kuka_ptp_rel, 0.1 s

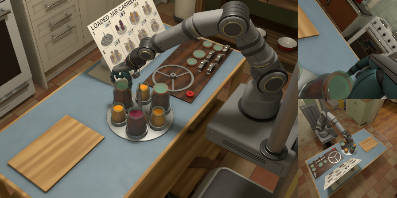R joints -41 29 -19 100 0 16 16, 538 214 921, 0 0 -100, 98 20 0, 38, tips 13 3 105, 13 71 105, 5 38 53. Torso joints 537. Base. Camera -148 986 1816, 42 -59 -69, -81 -59 0

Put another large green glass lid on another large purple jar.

GRIP(23.3)
SET_thumb({thumb_x 0.4, thumb_y -2.9, thumb_z 0.0})
SET_index({index_x -0.6, index_y 3.4, index_z 0.7})
